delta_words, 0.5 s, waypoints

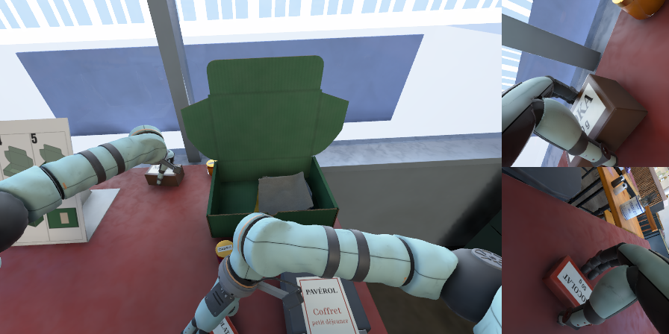R -78 462 141, -11 98 14, -79 0 -61, 57, tips 13 4 105, 18 74 106, 3 73 105. L -290 448 550, -33 94 4, -11 0 -99, 74, tips 13 5 105, 18 -81 107, 4 -84 105. Base. Head 8 24. Camera 1277, -2 62 78, 100 3 0

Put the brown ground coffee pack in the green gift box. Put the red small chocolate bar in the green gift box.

R right 0 close 12t500505500i500493500m500491500 L right 0 close 10t500491500i500494498m500509500 B500500500
